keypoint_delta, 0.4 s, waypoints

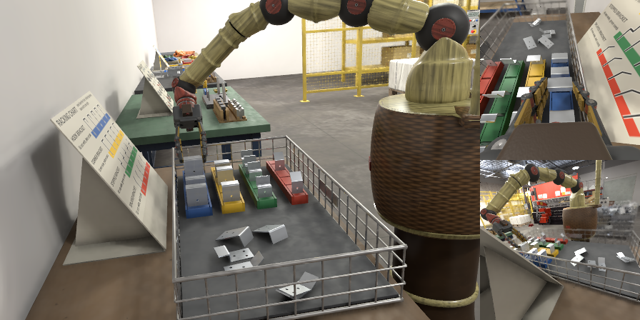R -170 364 1184, 12 64 -76, -99 0 -16, 55. Base. Camera 500, -2 31 95, 100 6 0

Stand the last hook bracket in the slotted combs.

R500507499490500498509501501 B500500500
